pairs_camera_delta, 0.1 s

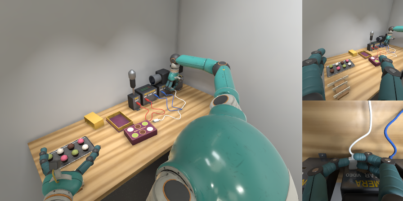R 152 -77 1298, -2 81 59, -72 40 -57, 11, tips 0 -15 129, 12 10 130, -12 16 131. L -239 155 540, -20 -46 87, 98 -5 20, 126, tips 0 75 145, 12 -74 147, -12 -74 147. Base. Camera 669, -2 -85 -53

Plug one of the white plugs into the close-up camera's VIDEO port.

R: position x=-8 y=-5 z=+8 rotation rx=+0.3 ry=-0.2 rz=+0.3 grip=-11 thumb thumb_x=+0 thumb_y=+19 thumb_z=-13 index index_x=+0 index_y=-14 index_z=-8 middle middle_x=+0 middle_y=-18 middle_z=-9 | L: position x=-1 y=+0 z=+2 rotation rx=-0.1 ry=+0.0 rz=+0.0 | base forward=+0 left=+0 turn_left=+0.0
